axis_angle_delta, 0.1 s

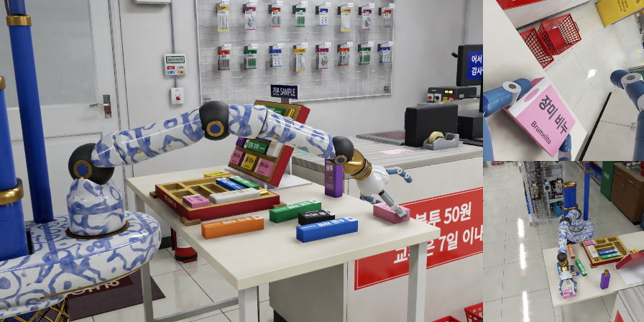R 819 -279 51, 77 -1 -64, 30 -88 37, 103, tips 0 -51 144, 60 35 147, -50 31 146. Base. Camera -122 -1211 436, 44 88 -20, 89 -45 -3

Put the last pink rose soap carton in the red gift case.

position: 0.0 0.0 0.0; gripper: 8.9; thumb: 0.0 1.1 -0.1; index: 0.0 0.0 0.0; middle: 1.4 -1.8 -0.1
base: 0.0 0.0 0.0
